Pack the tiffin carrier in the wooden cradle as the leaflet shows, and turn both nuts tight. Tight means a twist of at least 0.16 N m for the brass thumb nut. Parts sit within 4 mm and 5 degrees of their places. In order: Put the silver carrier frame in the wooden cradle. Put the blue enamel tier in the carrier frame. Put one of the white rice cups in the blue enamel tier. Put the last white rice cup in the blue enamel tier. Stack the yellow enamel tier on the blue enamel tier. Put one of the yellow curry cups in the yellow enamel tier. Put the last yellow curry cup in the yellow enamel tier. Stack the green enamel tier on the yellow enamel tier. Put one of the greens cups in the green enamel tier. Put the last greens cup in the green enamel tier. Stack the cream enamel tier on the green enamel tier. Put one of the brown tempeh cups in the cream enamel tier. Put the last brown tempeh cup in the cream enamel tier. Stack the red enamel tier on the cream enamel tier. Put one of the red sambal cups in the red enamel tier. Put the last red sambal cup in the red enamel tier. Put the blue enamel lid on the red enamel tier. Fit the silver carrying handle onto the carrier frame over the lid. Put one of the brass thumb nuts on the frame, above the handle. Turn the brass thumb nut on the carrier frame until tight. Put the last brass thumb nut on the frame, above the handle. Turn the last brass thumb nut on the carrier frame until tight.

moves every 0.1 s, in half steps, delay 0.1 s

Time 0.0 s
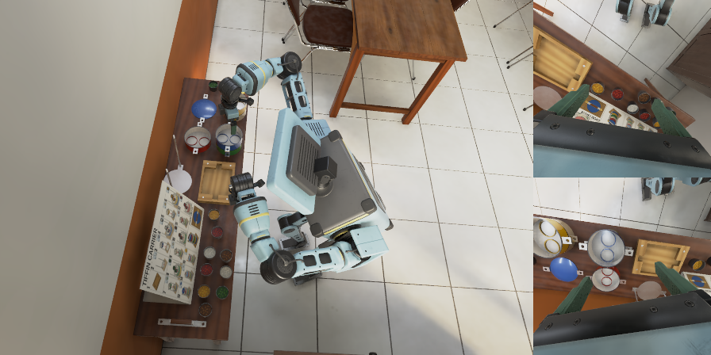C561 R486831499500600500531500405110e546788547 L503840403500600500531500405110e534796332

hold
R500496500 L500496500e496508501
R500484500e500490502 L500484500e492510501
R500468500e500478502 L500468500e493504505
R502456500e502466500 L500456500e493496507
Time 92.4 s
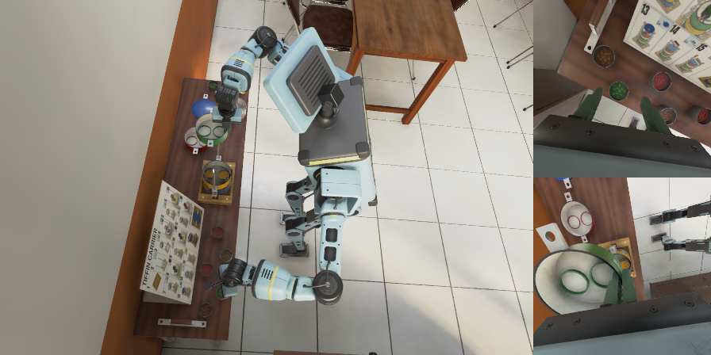C561 R483814472500600500600500495004e515758540 L486867330475597495478500598067e574796317

R483500429
R490514458
R495518482
R498510497500500500500
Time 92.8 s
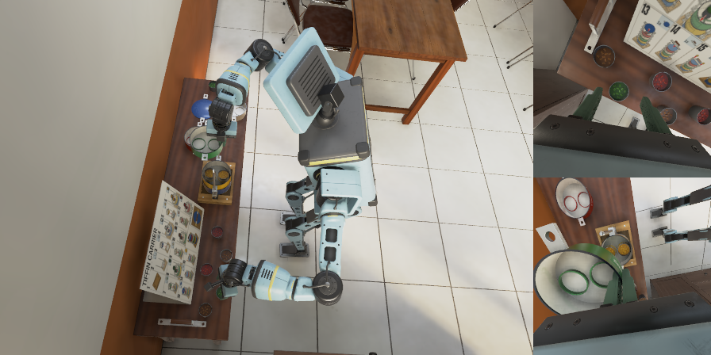C561 R480815459500600500600500495004e512760529 L486867330475597495478500598067e574796317

hold
hold
hold
hold
hold
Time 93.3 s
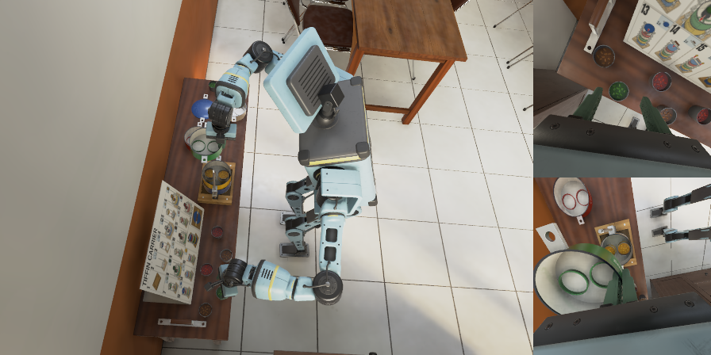C561 R480816459500600500600500495004e512761529 L486867330475597495478500598067e574796317

hold
R518506495499502503500e504492502
R536516491499504503500e504490502
R544526489498506501500e501496502
R541534488498506501500
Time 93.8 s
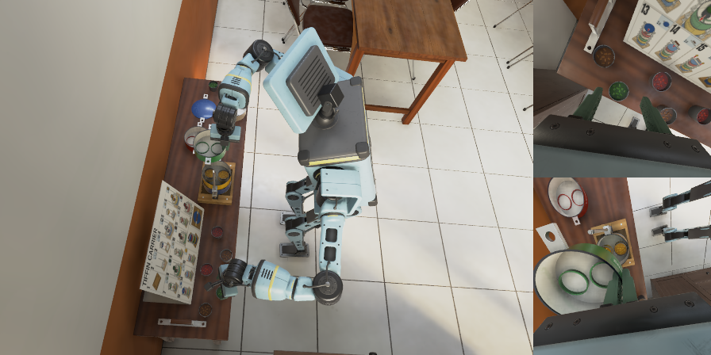C561 R486819457499600499600500493004e513759530 L486867330475597495478500598067e574796317

R526546492500504500500
R508550498500502500500
R500544500
R500530500
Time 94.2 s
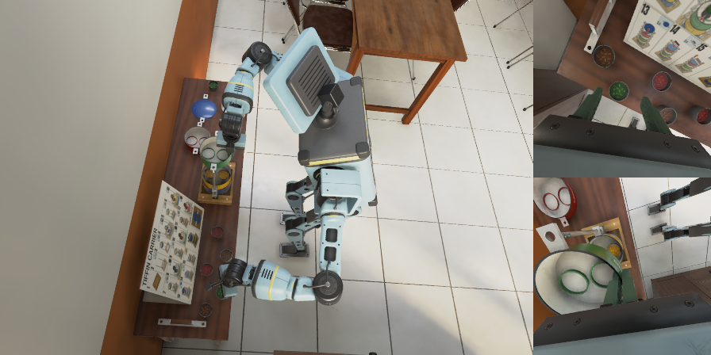C561 R489830456500600499600500491004e511764530 L486867330475597495478500598067e574796317

R500522500
R500518500
R500510500e502496499
hold
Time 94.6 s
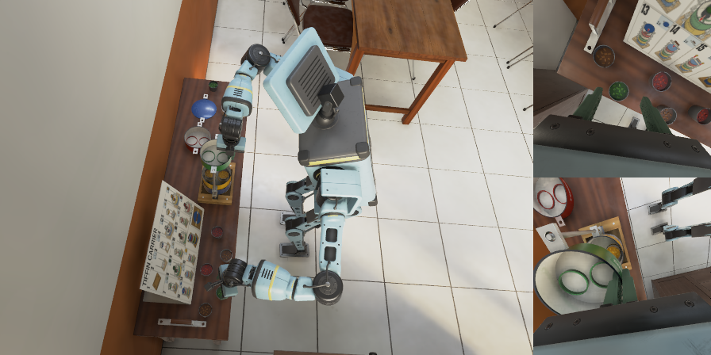C561 R489834456500600499600500491004e510765529 L486867330475597495478500598067e574796317

hold
R499524498
R499550498
R500574500
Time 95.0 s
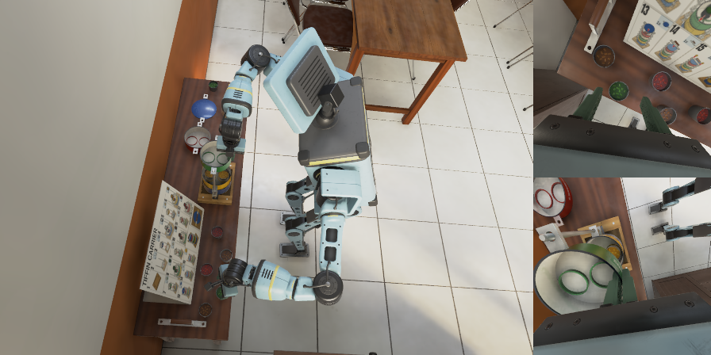C561 R489841456500600499600500491004e509768529 L486867330475597495478500598067e574796317

R500584500e488542495
R501582502e489540493
R500570500e493532495
R502552499e494526494
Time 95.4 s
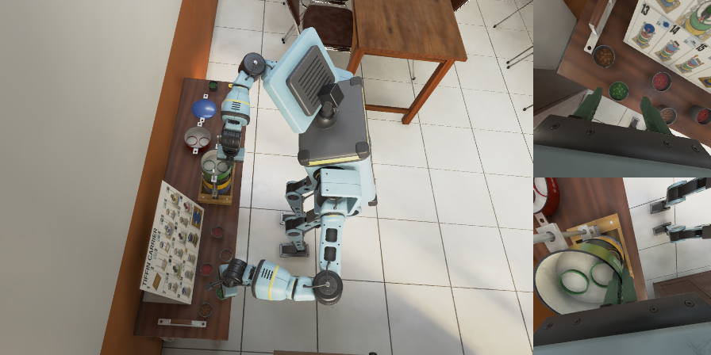C561 R490858456500600499600500491004e507777527 L486867330475597495478500598067e574796317

R500534500e497516495
R500518500e499506498
hold
hold
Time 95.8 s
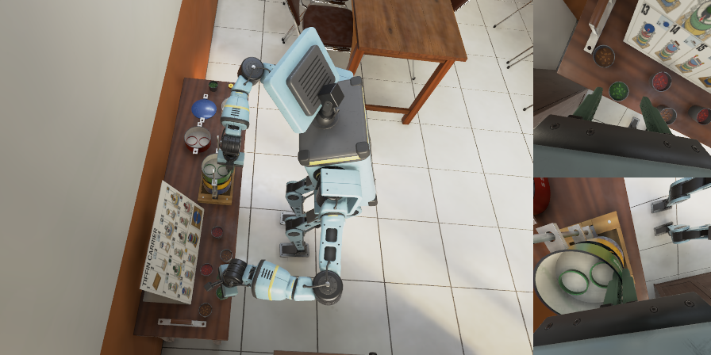C561 R490861456500600499600500491004e506779526 L486867330475597495478500598067e574796317

hold
hold
R500510500
R500520500
R500524500
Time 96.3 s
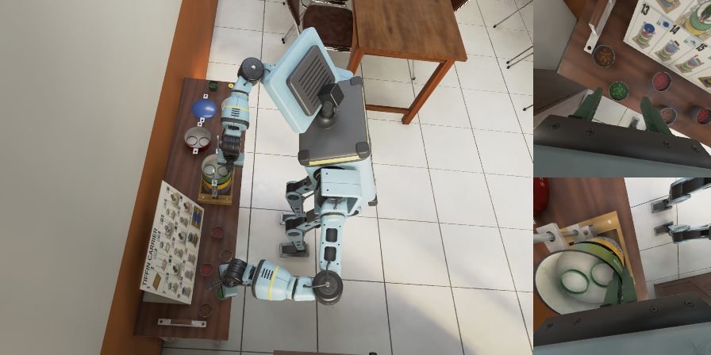C561 R490864456500600499600500491004e506780526 L486867330475597495478500598067e574796317

R500518500
R500510500
hold
hold
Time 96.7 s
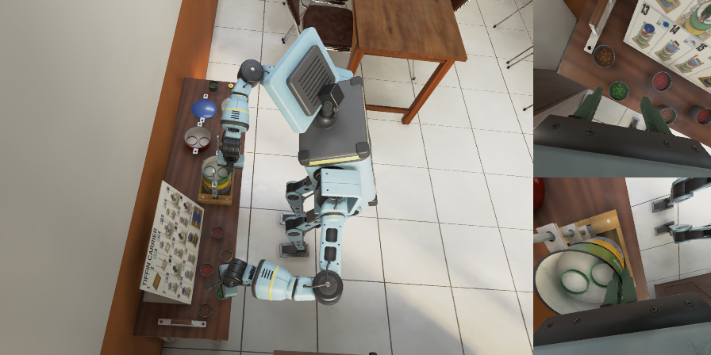C561 R490866456499600499600500491004e506782526 L486867330475597495478500598067e574796317

hold
hold
R500506500500500500520
hold
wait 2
